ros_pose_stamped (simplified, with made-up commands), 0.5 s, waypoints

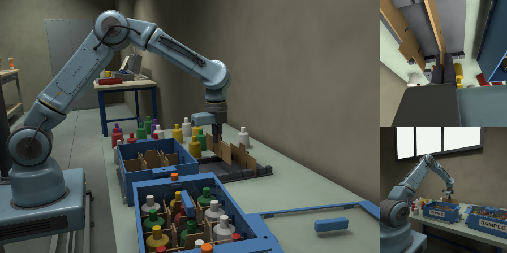R 606 -99 110, 1 -1 -100, -100 -5 -1, 2. Base. Camera 253 -996 401, 27 93 -25, 95 -29 -4
pose: {position: {x: 0.6060, y: -0.0988, z: 0.1105}, orientation: {x: 0.723, y: -0.691, z: 0.005, w: 0.001}}
gripper: {position: 0.0019}
base: {forward: 0.0000, left: 0.0000, turn_left: 0.000}

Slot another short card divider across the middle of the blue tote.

pose: {position: {x: 0.5394, y: -0.0993, z: 0.1646}, orientation: {x: 0.869, y: -0.494, z: -0.005, w: 0.002}}
gripper: {position: 0.0000}
